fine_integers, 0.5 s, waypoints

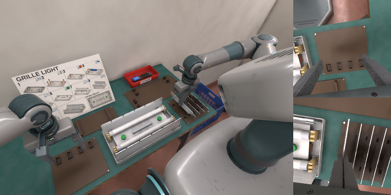R 430 -253 87, 0 0 -100, 3 -100 0, 1. L 395 344 166, 0 0 -100, -3 100 0, 100. Base. Camera 54 221 734, 57 -37 -73, -51 -86 3
42952,-25292,8711,-31397,-529,-4,94,39464,34362,16579,463,-31384,32,9953,0,0,0

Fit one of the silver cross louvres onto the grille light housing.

42644,-15055,14217,-31403,-543,33,0,39495,34423,16549,464,-31386,49,9953,6,9,0
